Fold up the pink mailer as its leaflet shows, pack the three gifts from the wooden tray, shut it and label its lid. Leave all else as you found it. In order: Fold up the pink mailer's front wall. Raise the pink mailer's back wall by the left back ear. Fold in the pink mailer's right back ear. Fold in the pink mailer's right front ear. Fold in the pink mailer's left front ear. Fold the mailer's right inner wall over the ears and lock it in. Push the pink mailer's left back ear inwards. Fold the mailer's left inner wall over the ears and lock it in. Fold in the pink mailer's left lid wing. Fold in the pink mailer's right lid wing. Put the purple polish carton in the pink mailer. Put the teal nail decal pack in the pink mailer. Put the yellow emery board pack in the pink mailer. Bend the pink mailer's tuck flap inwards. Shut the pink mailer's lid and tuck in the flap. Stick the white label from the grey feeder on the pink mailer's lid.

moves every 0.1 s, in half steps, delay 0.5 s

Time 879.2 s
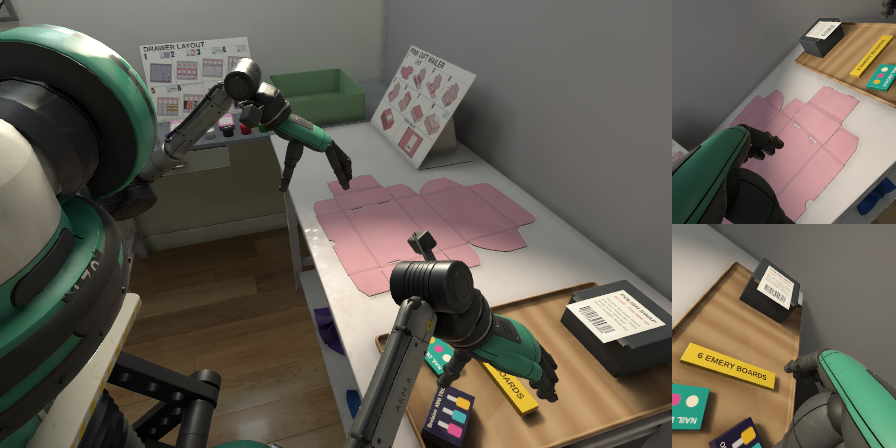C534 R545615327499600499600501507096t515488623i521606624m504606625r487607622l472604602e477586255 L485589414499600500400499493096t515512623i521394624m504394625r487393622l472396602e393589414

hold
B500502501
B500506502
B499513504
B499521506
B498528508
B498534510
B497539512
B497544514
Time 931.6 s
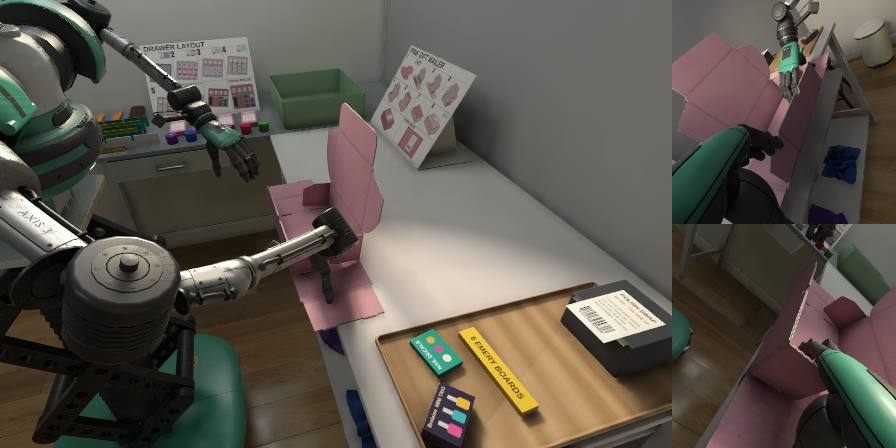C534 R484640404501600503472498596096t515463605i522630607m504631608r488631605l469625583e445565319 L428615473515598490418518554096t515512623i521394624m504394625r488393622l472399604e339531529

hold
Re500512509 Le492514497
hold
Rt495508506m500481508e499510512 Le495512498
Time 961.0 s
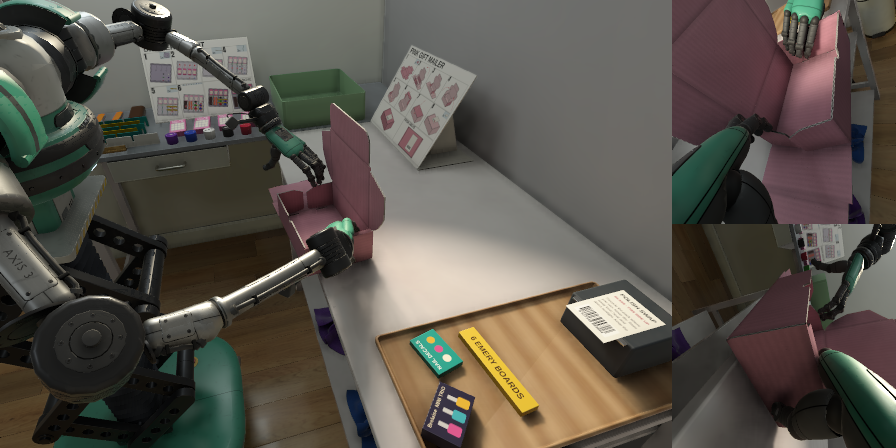C534 R501633409547581535459485590005t517546623i521565624m504566624r488568621l473570610e433580316 L464623479499600501416499555096t515537607i521371607m503366606r487369604l469375583e380535528

hold
R500540500t501519491i500494499m500496499r500498500 Lm502516508
R500542500t500514494i500497499m500498499
R500544500502498490500t500510496i500498500m500499500r500499500 Lm503516508
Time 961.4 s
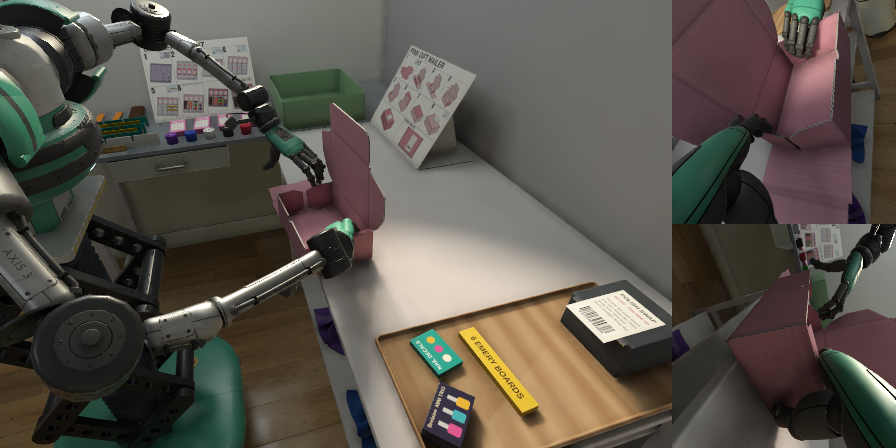C534 R501633409546581535460484590005t517546623i520565624m504566624r488568621l473570610e433580316 L464622479500600501416499555096t515537607i521371607m503367607r487369604l469375583e380535528

Rt500508497i500499500 Lm503516508
R500546500502496490500t499506497i500501500m500499500
Rt499505498m501500500l500499500 Lm503516508
Rt499505498i500501500 Lm503517508
R500546500499498489500t499504499r500499500
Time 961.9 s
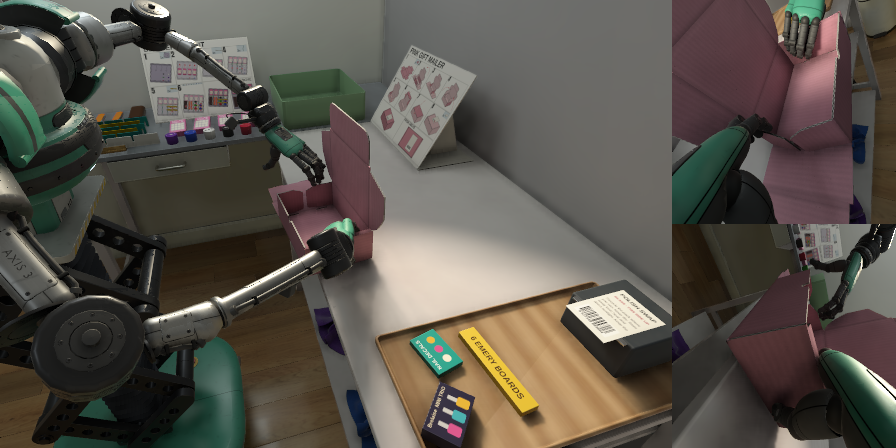C534 R501633410546581535460484590005t517546623i521565624m504567624r488568621l473570610e433581316 L464622479500600501416500555096t515537607i521371607m503368607r487369604l469375583e379535528

Rm499500500 Lm502517508
Rt499504499i500501501
R499544498t499505498i500500501 Lm502516508
R499536498498498492500t500512495i500496499m500498499r500498499
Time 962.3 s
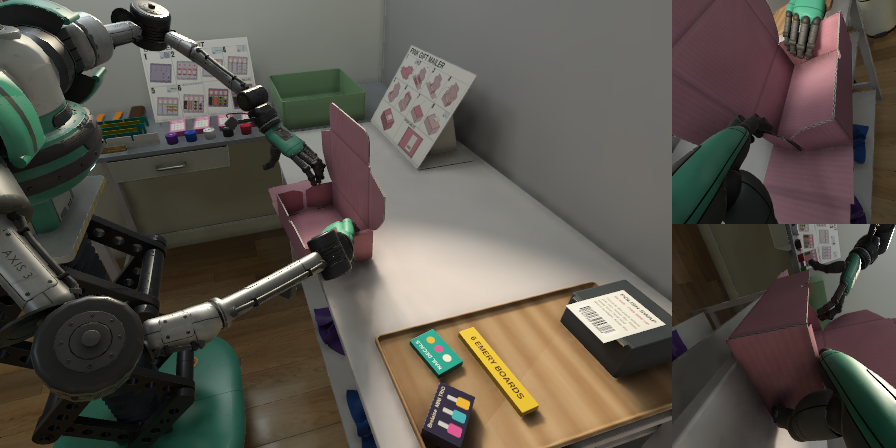C534 R501633410546581536459483590008t517544623i521567624m505567625r488568622l473570610e432581317 L464622479500600501416500554096t515537607i521371607m504369607r487369604l469375583e379535528

R499526498497498495500t501517493i500493498m501496499r500497499
R500514500496498497500i500494498 Lm502516508
R500504500496498497500i500495499m500496499r500498500
R499502503493498495500t502517493i500494499
R500500504487500493500
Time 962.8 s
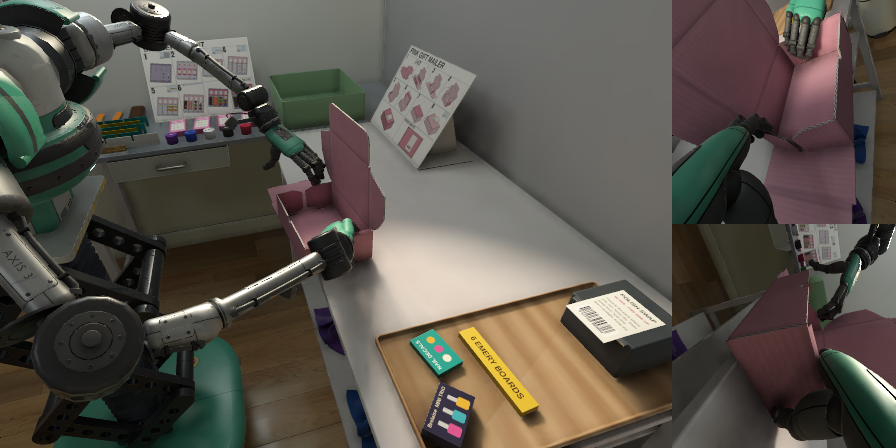C534 R501633410547581537459483590009t516544624i521569625m504568625r488568622l473570610e432581317 L464622479500600501416500554096t515537607i521371607m504370608r487369604l469375583e379535528

R498500505484500490500t501516493m500496499r500497499e513480498 Lm500515508
R498502505484500490500 Lm500514508l500499499
R500508504489500492500
R499518503497500495500
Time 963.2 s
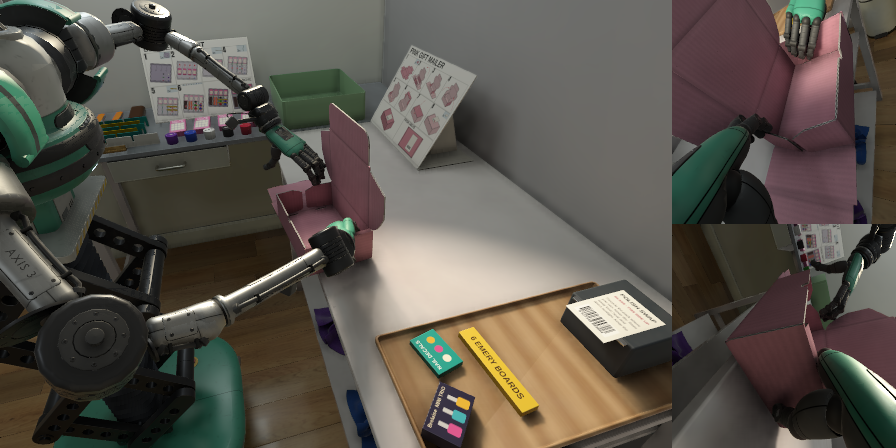C534 R501633410545582534459485590006t516546623i521566624m504567625r487568621l473570610e433580316 L464622479500600501416500554096t515537607i521371607m505370608r487369604l469375584e379535528

R501518502 Lm500513507l500499498
hold
Lm500513507
Ll500499498
